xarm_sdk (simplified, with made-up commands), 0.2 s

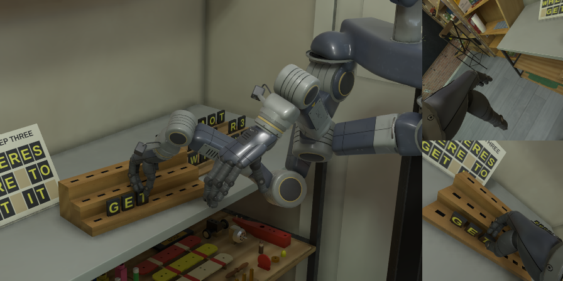R 535 -353 73, 3 -7 -100, 34 -94 8, 15, tips 16 32 124, 24 62 125, 6 62 125, -10 42 57, -22 42 52. L 505 115 261, 0 0 -100, -100 0 0, 96, tips 15 12 123, 21 -106 124, 4 -106 125, -13 -107 122, -28 -104 102. Base. Camera 1078 1220 843, -40 -85 -36, -91 42 2
right.set_servo_cartesian([535.1, -353.2, 73.2, 175.7, 0.1, 20.1])
right.set_gripper_position(136)
right.move_thumb(15.5, 31.8, 124.2)
right.move_index(23.7, 62.4, 125.2)
right.move_middle(6.5, 61.9, 125.1)
right.move_ring(-9.9, 42.2, 56.8)
right.move_little(-22.1, 41.6, 51.8)
left.set_servo_cartesian([505.2, 114.5, 260.5, 179.9, 0.1, -90.0])
left.set_gripper_position(850)
left.move_thumb(15.1, 12.0, 123.1)
left.move_index(21.1, -105.7, 124.2)
left.move_middle(4.0, -106.2, 125.3)
left.move_ring(-12.5, -106.9, 121.5)
left.move_little(-28.1, -104.4, 102.2)
base.move(0.0, 0.0, 0.0)

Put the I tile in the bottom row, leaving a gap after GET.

right.set_servo_cartesian([533.3, -355.1, 93.1, 175.6, 0.0, 20.1])
right.set_gripper_position(178)
right.move_thumb(15.6, 29.4, 124.2)
right.move_index(23.7, 64.3, 125.3)
right.move_middle(6.5, 64.3, 125.1)
right.move_ring(-9.9, 40.2, 62.4)
right.move_little(-21.5, 40.6, 55.5)
left.set_servo_cartesian([505.0, 114.6, 260.7, 179.9, 0.1, -90.0])
